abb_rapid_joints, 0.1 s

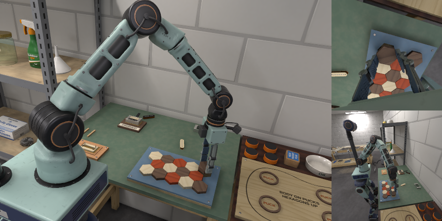R joints 25 41 -29 101 27 46 -8, 373 -366 55, 0 1 -100, -86 -50 0, 51. Torso joints 404. Base. Camera -383 -426 657, 84 27 -47, 35 -93 8
MoveAbsJ [25.4,40.8,-29.0,100.9,26.6,45.7,-7.9], vmax, fine, tool0;
g_MoveTo 50.9;
Set_torso [404.3];
Set_base [0.0,0.0,0.0];

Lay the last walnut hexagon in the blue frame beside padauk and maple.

MoveAbsJ [25.5,41.1,-28.8,100.8,26.7,45.5,-7.9], vmax, fine, tool0;
g_MoveTo 43.0;
Set_base [-0.1,-0.2,0.0];
